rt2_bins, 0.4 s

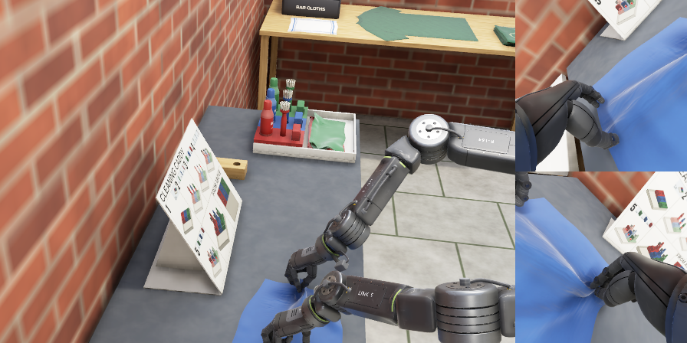R 634 -110 33, 0 0 -100, 100 -8 0, 0, tips 10 36 102, 21 39 104, 3 48 104, -9 36 47, -18 35 43. L 650 80 31, 0 0 -100, -100 7 0, 56, tips 13 -5 104, 20 -73 105, 5 -74 105, -8 -34 55, -18 -33 50. Base. Camera 635 1024 996, 9 -86 -50, -99 -13 4

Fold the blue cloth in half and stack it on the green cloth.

0 128 128 128 128 128 128 255 128 128 128 128 128 128 128 128 128 128 128 128 128 128 128 127 126 127 128 128 124 77 128 128 128 128 128 128 128 128 128 128 128 128 128 128 128 128 128 128
